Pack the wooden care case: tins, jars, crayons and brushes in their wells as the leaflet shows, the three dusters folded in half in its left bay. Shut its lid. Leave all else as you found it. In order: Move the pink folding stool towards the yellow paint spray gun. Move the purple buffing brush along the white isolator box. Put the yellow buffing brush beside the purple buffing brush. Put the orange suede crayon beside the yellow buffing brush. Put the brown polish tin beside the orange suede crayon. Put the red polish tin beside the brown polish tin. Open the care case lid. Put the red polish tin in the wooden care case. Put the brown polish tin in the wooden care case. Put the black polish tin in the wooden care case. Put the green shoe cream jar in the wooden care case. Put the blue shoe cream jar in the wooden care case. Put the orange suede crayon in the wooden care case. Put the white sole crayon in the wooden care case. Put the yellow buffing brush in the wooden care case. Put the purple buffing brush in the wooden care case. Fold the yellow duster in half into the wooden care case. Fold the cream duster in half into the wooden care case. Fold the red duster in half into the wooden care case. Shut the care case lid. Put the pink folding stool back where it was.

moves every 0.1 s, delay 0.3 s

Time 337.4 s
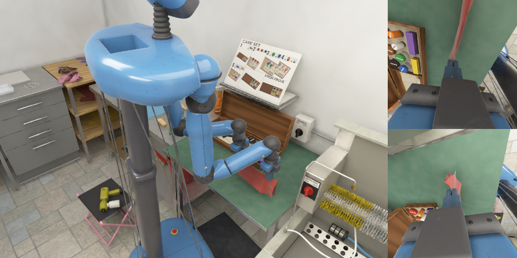C534 R591738503513598512427518434002e510706475 L559738538514598512427518434002e480703560

R480497529502500499500 L479497529502500498500
R480497529502500499500 L480497529
R479497528502500499500 L480497529501500499500
R480497529502500498500 L480497529502500499500
R480497529 L480497528502500499500
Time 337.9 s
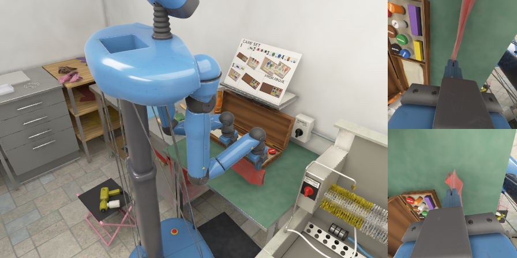C534 R579736519516598514427522435002e505706473 L548736554517598514427522435002e466706566

R480497529501499499500 L480497528502499499500
R480497529 L480498529501499499500
R481498529502500499500 L481498530501500499500
R481498530 L481498530
R481498530 L480499529501500499500
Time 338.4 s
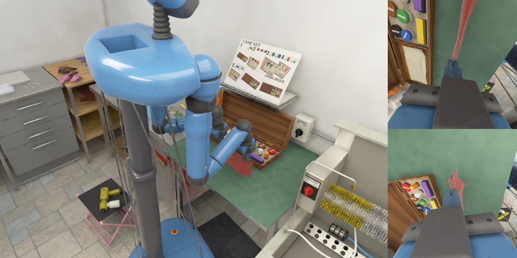C534 R569735534519597516428525435002e505706471 L538735569518597517428525435002e455706569

R481498530501500500500 L480499529
R480498530 L481498530501500499500
R480499529501500499500 L481498530502500499500
R481498529 L480499529
R481498529 L480499529
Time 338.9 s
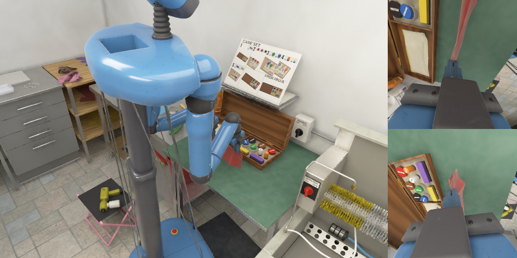C534 R558734550520596518428527436002e508706475 L527734585520596517428526436002e442705568

R481498530501500500500 L481498530501500499500
R481498530 L481498530
R482498530501499499500 L482498530502499499500
R484498531502499499500 L484498531502499499500
R487498533502500498500 L487497532502500499500
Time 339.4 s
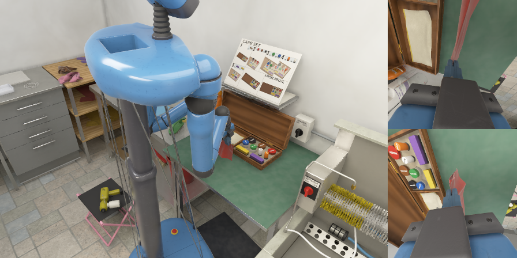C534 R546733568521596519428528436002e511705486 L515733603522596518428528436002e435703558

R492497534502500498500 L491497534502500498500
R495496535502500498500 L494497535503500498500
R497496533503500498500 L496497533503500498500
R498497529503500498500 L497497529502500498500
R498498523502500498500 L498497523502500498500
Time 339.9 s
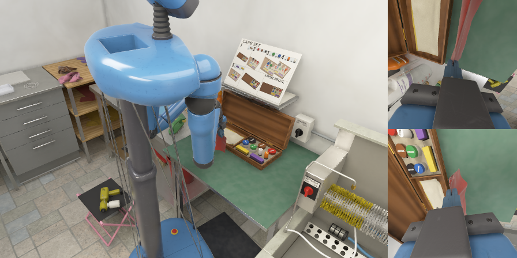C534 R540732584524595521430532437002e512703496 L509732619524595521430532437002e440703554

R498498516 L498498516502500498500
R499498508501500499500 L499499508
L499499503
L500499500
hold
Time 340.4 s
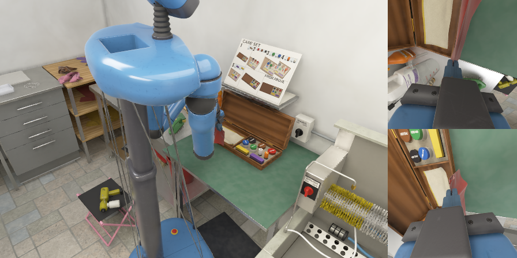C534 R539731598527593524431536438002e512700507 L507731632528593525431537438002e448705556

hold
R500500500
hold
hold
hold
